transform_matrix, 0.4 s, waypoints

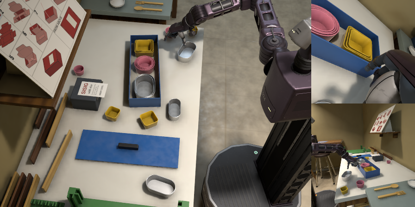R 375 -493 85, 1 -1 -100, 89 -45 1, 59, tips 13 -9 103, 13 88 104, 5 37 62, -8 34 55, -18 33 50. Base. Camera 636 701 1196, -9 -60 -79, -99 14 0
matrix: 0.451 0.893 0.008 0.375 0.893 -0.451 -0.009 -0.493 -0.004 0.011 -1.000 0.085; gripper: 0.059; thumb: 0.013 -0.009 0.103; index: 0.013 0.088 0.104; middle: 0.005 0.037 0.062; ring: -0.008 0.034 0.055; little: -0.018 0.033 0.050
base: 0.000 0.000 0.000

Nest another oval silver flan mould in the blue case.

matrix: 0.576 0.818 0.001 0.315 0.818 -0.576 -0.002 -0.480 -0.001 0.002 -1.000 0.063; thumb: 0.012 -0.010 0.104; middle: 0.005 0.037 0.061; little: -0.018 0.033 0.049
